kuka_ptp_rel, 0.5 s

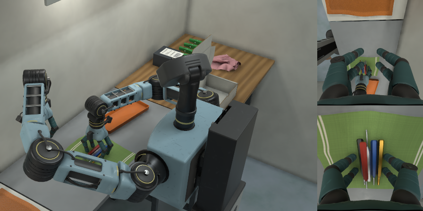R joints 76 26 -82 101 -102 94 75, 438 -47 16, 0 0 -100, -100 3 0, 59, tips 19 -38 131, 19 37 131, -19 37 131, -19 -37 131. L joints 116 40 -96 88 -70 102 47, 492 187 230, 0 0 -100, 100 -3 0, 27, tips 19 22 131, 19 -22 131, -19 -22 131, -19 22 131. Torso joints 574. Base. Camera -365 991 1162, 38 -73 -57, -86 -50 7

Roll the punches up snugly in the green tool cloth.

R: PTP_REL {A1 2.08, A2 -0.05, A3 1.82, A4 0.56, A5 2.37, A6 2.46, A7 0.43}
R: GRIP(58.9)
